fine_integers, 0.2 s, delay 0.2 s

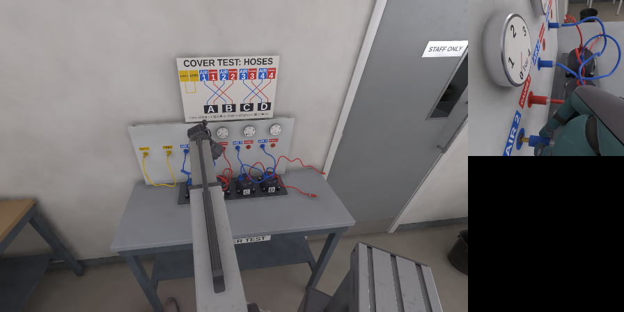R 491 -685 1078, 55 -41 -73, -82 -38 -42, 0, tips 13 39 122, 16 61 122, 7 32 70, -7 29 64, -17 29 66. Base. Head -64 35. Camera -9 90 1696, 35 -74 -58, -90 -43 0
49132,-68486,107798,-23355,17408,-11603,0,1292,3930,12211,1595,6059,12190,664,3247,7035,-723,2862,6351,-1704,2913,6574,0,0,0,-11230,6149

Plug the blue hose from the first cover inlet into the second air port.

49419,-68914,107781,-23357,17401,-11632,20,1770,6096,11168,1900,4057,11495,662,3229,7000,-782,2814,6308,-1529,2976,6587,-1,0,1,-11228,6149
